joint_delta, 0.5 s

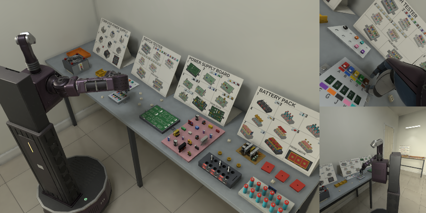R joints 100 67 -124 126 41 -67 96, 447 -268 50, -4 1 -100, 93 -37 -4, 12, tips 12 22 105, 13 56 105, 6 37 61, -9 34 55, -18 33 49. Torso joints 594. Base. Camera -810 -1262 1210, 67 39 -64, 46 -89 -6

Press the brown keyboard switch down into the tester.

R515502506492579504458499t500500500i500500500m500500501r500500500l501500501 B500500500
